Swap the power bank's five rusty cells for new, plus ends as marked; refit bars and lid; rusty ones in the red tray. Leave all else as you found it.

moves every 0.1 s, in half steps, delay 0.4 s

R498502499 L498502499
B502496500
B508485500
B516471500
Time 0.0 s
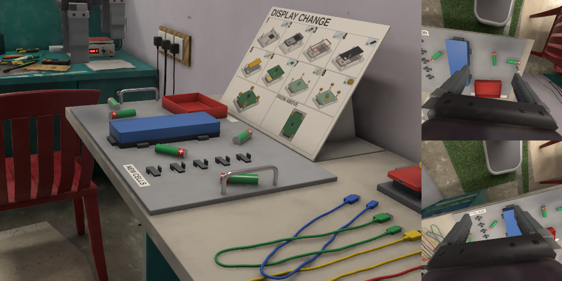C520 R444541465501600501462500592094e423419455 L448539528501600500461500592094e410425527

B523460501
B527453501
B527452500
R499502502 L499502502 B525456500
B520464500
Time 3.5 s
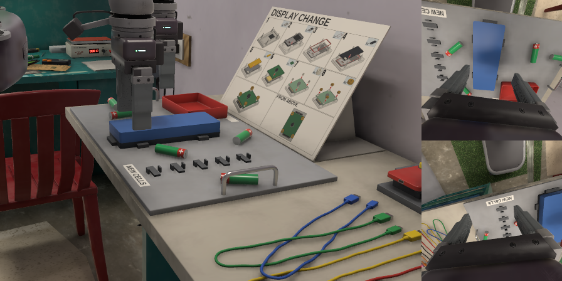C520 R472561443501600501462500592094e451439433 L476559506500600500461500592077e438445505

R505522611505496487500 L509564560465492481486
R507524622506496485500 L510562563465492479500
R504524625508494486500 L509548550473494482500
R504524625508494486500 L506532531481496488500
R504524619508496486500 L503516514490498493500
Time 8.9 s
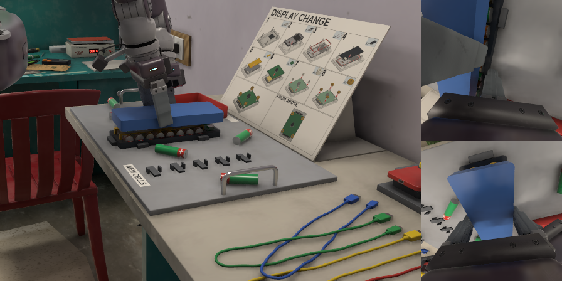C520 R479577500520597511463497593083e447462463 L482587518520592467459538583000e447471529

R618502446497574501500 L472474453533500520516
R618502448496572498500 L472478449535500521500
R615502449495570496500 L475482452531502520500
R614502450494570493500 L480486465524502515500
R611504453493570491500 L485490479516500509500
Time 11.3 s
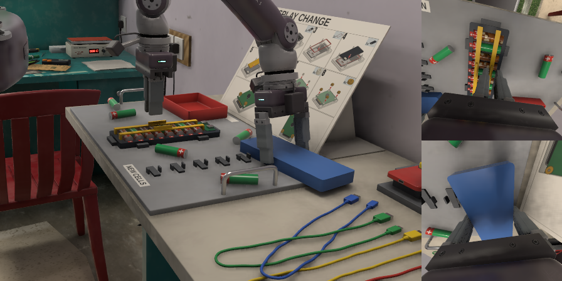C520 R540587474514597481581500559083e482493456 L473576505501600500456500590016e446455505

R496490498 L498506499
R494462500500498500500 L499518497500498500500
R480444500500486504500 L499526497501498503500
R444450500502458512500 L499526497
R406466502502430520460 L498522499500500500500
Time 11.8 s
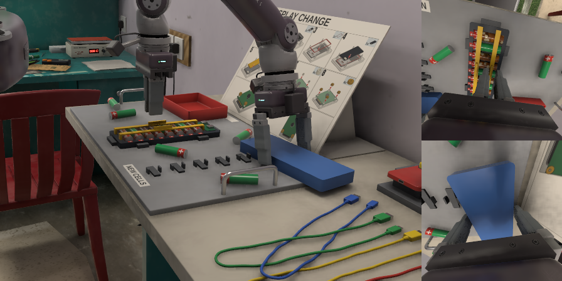C520 R540587474514597481581500559094e482493456 L473576505501600500456500590016e447456505

R378478501503410523460 L498514499
R365484502505398524460 L496510500501500498484
R362488503508396523462
R369490501509400521500
R389492501508414516500
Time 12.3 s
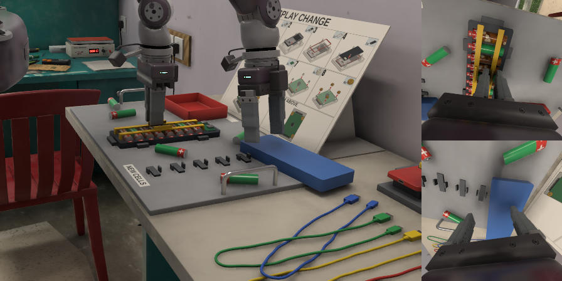C520 R523576474510599488546506589054e474472454 L473582505499600500455499589016e449460504

R415494501508432512500
R441496501505454509500
R462500502502472505500 L498502499
R482502501501488503500 L498498499
L498494499
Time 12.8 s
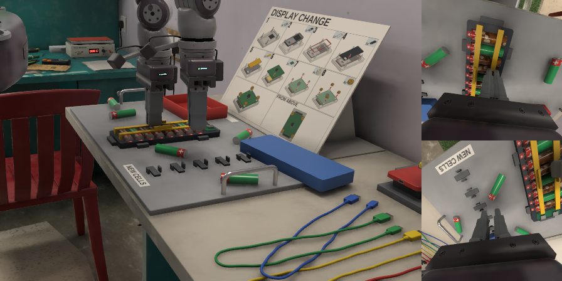C520 R493573474502600499467501594016e461458451 L473582505500600500455499589003e450461504

L500488500
L498490499
hold
hold
hold
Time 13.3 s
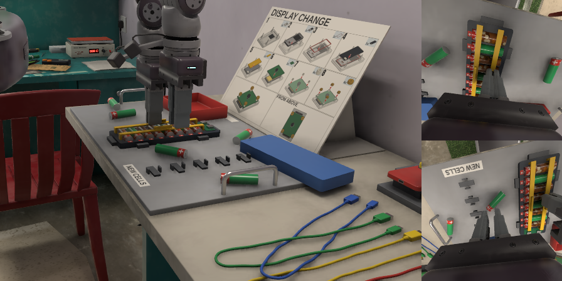C520 R488573474500600500455500589016e460457451 L473581505500600501455499589003e449460504

hold
hold
R497500501
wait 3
L492496514
L480492531
L466502555498500499500
L456516568
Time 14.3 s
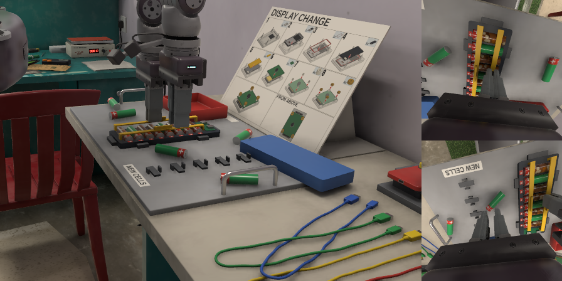C520 R488572475500600500455500590016e460457451 L473580505500600501455499589003e449459504

L467526551
L485530526
L495524507
L498514499
L499506497
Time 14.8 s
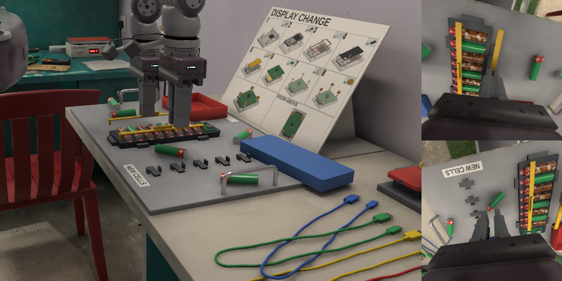C520 R488572475500600500455500590016e460457451 L466581516500600499455501589003e447459514

hold
hold
L498502499500500500513
hold
hold
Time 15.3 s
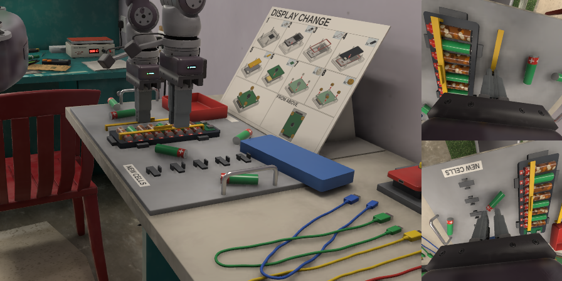C520 R488572475500600500455500590016e460457451 L466585518500600500455500589003e449462515

hold
R497502501 L499498502
R492502510 L501482513
R485504524 L506464533
R473508549 L512452559
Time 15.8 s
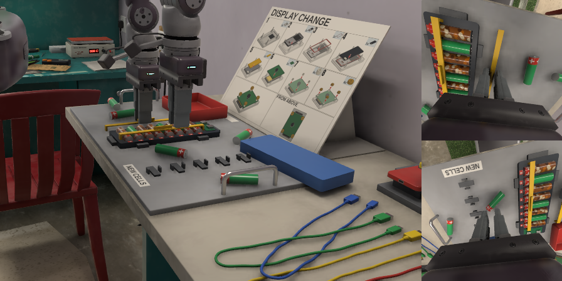C520 R488572475500600500455500590016e460457451 L466585518500600500455500589016e449462515

R464512570500498500500 L515450578500500500540
R460514579 L514460569500502500540
R461514577 L508474547499502502540
R470512557 L504488521500500500522
R481508535503500499500 L500496504
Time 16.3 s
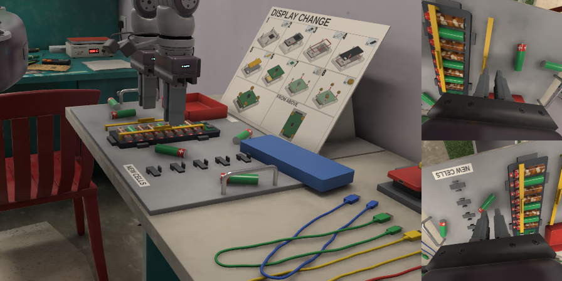C520 R483574484500600500455500589016e457459457 L468576529500600500455500589021e443455522

R489504515 L499500497502500501500
hold
hold
hold
hold
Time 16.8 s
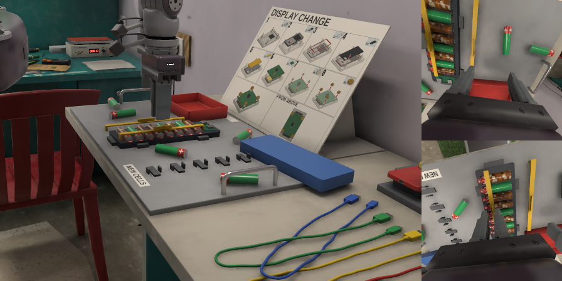C520 R477576497500600500455500589016e453462465 L469572536500600499455501589074e441453526

R498514499
R498528499498502499500
R498530499
R498524499500500500500
R497516497
R499510497500500500484
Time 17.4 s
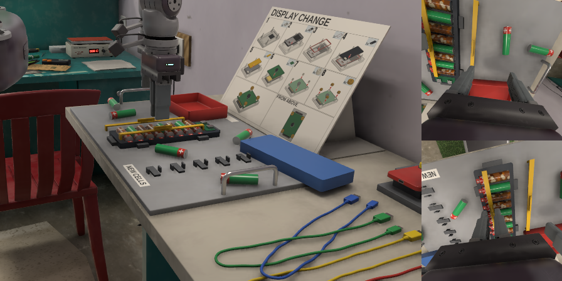C520 R477578498500600500455500589016e453465466 L469572536500600500455500589074e441453526

hold
hold
hold
hold
R498500499
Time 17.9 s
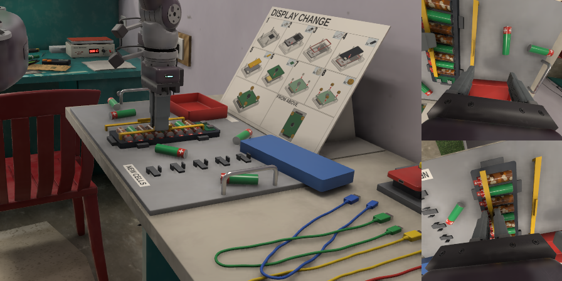C520 R477582498500600499455500590003e454467467 L469572536500600500455500589074e441453526

R498496499
R498490499
R499490497
R499494497
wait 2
R503486497500496500500
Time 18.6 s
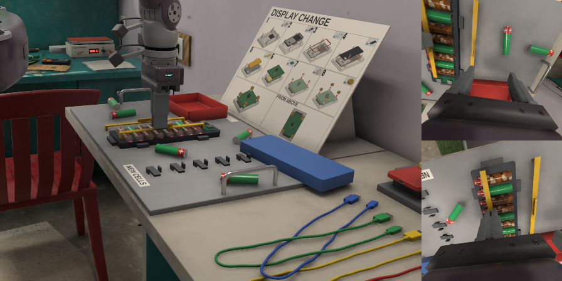C520 R477581498500600500455500590003e454466467 L469572536500600500455500589074e441453526

R515472495500488500500
R545476491500468500500
R580488486502444501500
R608498480502426501500
R620506479500418500500 L501502498
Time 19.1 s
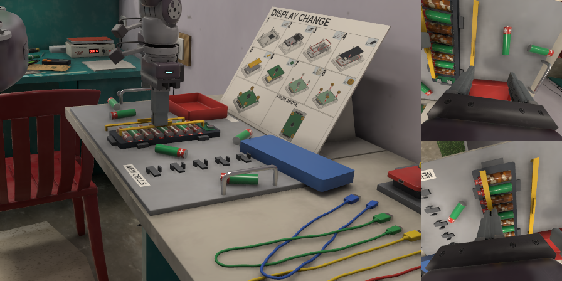C520 R477578497500600500453500588003e454464466 L469572536500600500455500589074e441453526

R597526482501432498500
R565542486501454498500
R532544492501476498500
R510538498
R500524500502498496500
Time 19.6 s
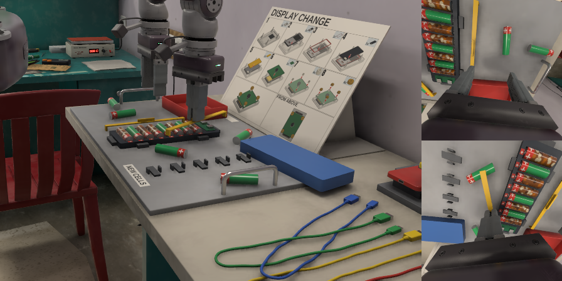C520 R501576494499600500413499549003e468471461 L470572536500600500455500589074e441453526

R496514500
R496506498500500500500
hold
hold
R498504499500500500513
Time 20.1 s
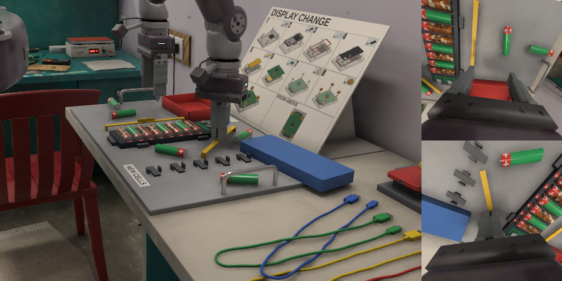C520 R508585492500600500406500534003e471478462 L469572536500600500455500589074e441453526

hold
hold
hold
R496496498
R490480498506506502500
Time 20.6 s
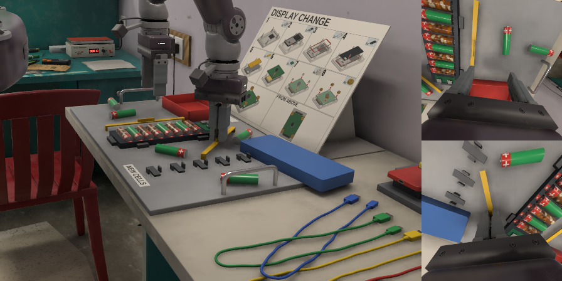C520 R508586492500600500406500534016e471478462 L469572536500600500455500589074e441453526

R480466496511512505500
R457472495524526515500
R435488494535538526484 L500502496
R425496492540546534500 L507504483
R423498492541546537500 L516508463
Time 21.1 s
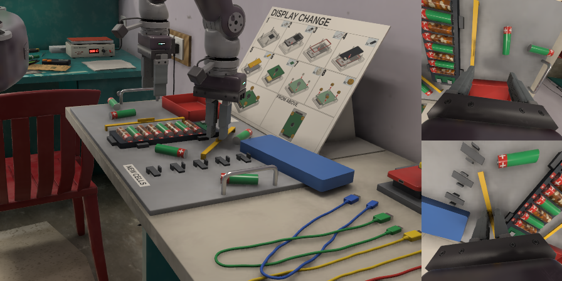C520 R506582492498600504408497538016e470474460 L469572536500600500455500589074e441453526

R423496492539544540500 L530514434
R425494492536542543500 L543518408
R431492493533538544500 L550520397
R438494493530534543500 L549520399
R457506495522522531500 L537516422
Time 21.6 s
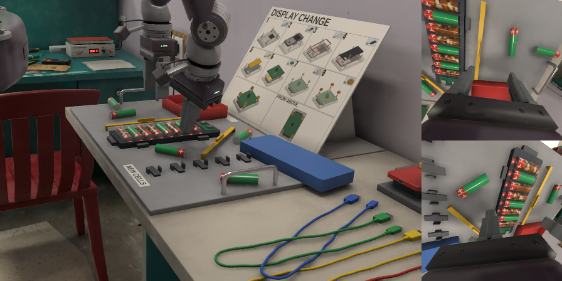C520 R487579490479589540434457562000e469469448 L473573528500600500455500589074e444455521

R473516497512512518500 L524510447
R487514501 L512506477499500497500
hold
R497502501502500501500
hold
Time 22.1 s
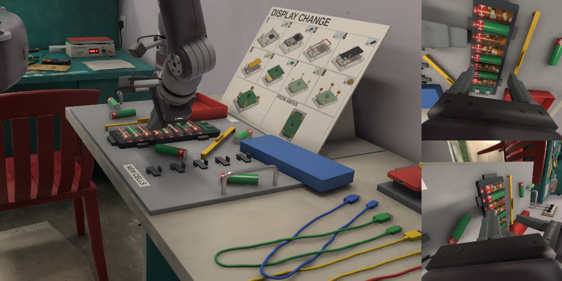C520 R475580488468570564467429562000e471476441 L484577506499600500455500589074e450461506

R498502499500500500500
R497504501 L498504499
R495514507 L496516498
R492522514 L496528498500498500500
R491522516498502499500 L498530499
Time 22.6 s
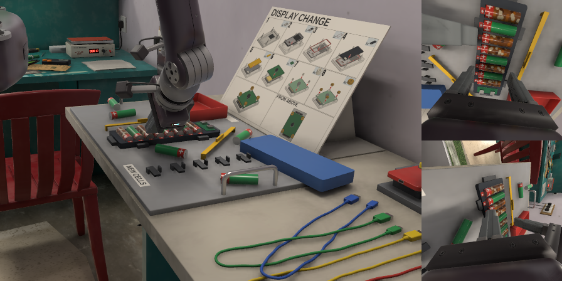C520 R474580488467569564468428562000e471477441 L485578505500600500455500589074e450461505

R492518514 L498524499
R492514510500500500500 L496516500
R491516511 L498510499500500500478
L499506502
hold
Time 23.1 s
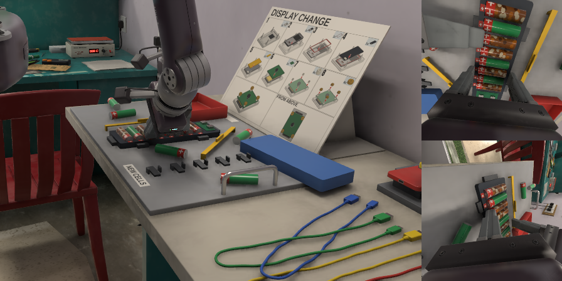C520 R473584491468570564469428562000e471480443 L484583505500600500455500589074e452466505

R491516511
hold
L502496501
L502488501
L502480501
L502470501
L502464501
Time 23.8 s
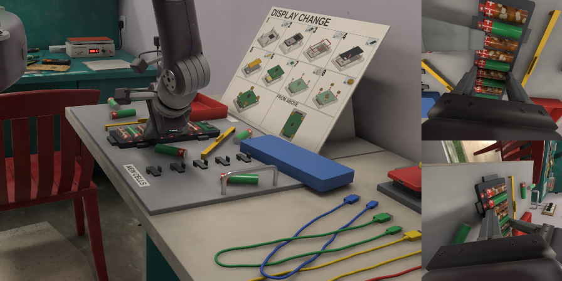C520 R473584491468569565469428562000e471480443 L484584505499600500455499589064e453467505

L497470501
L498484504
L498496504
hold
hold
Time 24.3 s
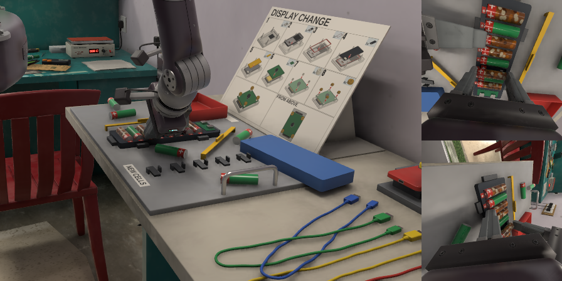C520 R473584491468569565469428562000e471480444 L485578505500600500455500589064e450461505

hold
hold
L498502506
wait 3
R496506498 L499490508
R506494492 L500480520
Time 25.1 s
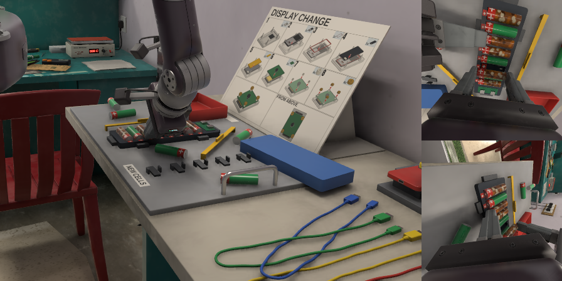C520 R473584491468569565469428562000e471480444 L484577505500600500455500589064e450461505

R529484497 L503482549501498498500
R551480502 L507492577501494498500
R550490510 L510500600500492500500
R539498515 L511502613500492500500
R519502510 L512504616501494498500
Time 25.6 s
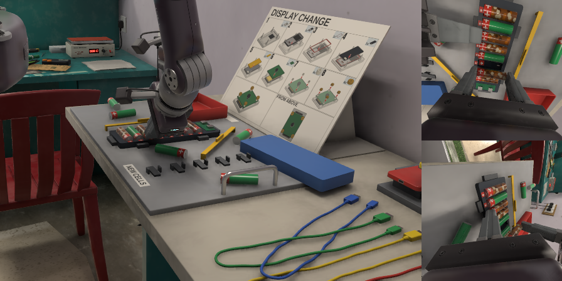C520 R476582491468569564469428562000e472479442 L485574510500600500454500589064e448459508

R505500504 L511508609503494499500
L506530578
L504548547503498499500
L502548520
L500534504
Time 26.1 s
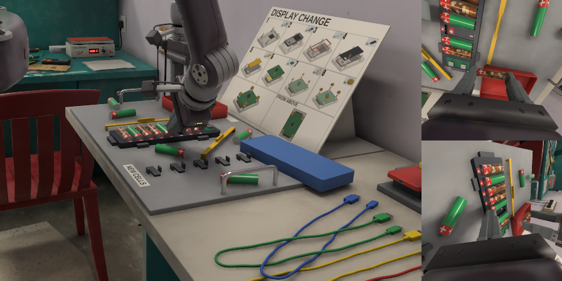C520 R484581493467570564469428562000e475480443 L488574538500600499448501586064e448463526

L498520499
L496510498
L498504499
hold
hold
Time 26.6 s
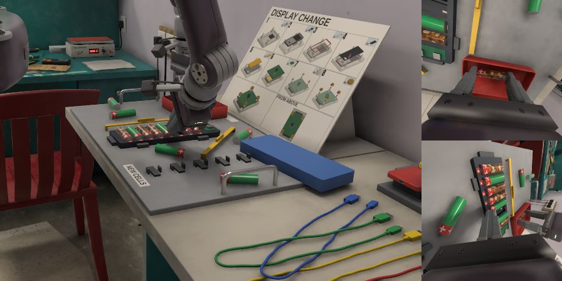C520 R484581493468570564469428562000e475480443 L489584545500600500448500585064e450471530

hold
L498504499500498500510
hold
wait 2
R497504501 L499496497
R494512508 L500478496
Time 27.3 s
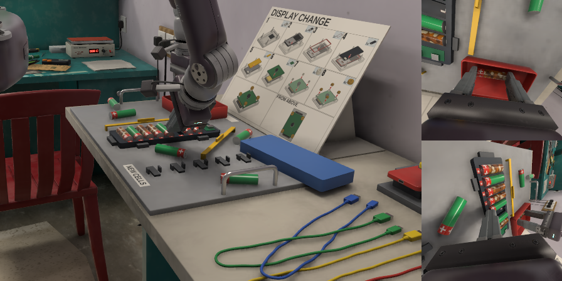C520 R484581493468570564469428562000e475480443 L489584545500600500447500585074e450472530

R491518516500502500500 L500460489500502500500
R490518518 L504460460500504500500
R490516513 L510470426500506500500
R494516508 L513486403500508500500
R493518510 L515496391500510500500
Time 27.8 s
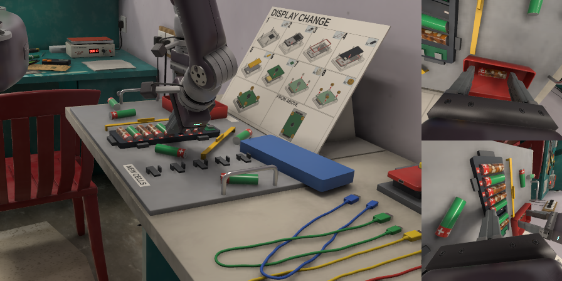C520 R484583495468570564469428562000e475481444 L489580544500600500447500585074e449468529

L515504398497508501500
R492518510 L515506413497508501500
L509512443
L503516471
L499514491
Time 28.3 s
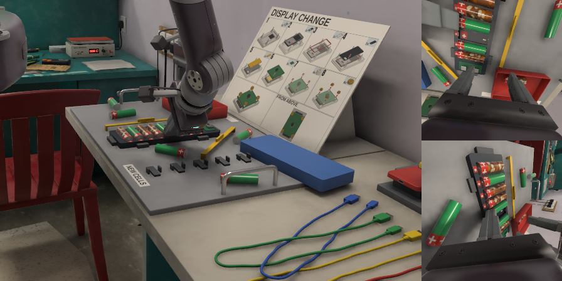C520 R483584497468569565469427562000e475483445 L493575519500600501453500588074e451464514

hold
hold
hold
L499516502
L499530502
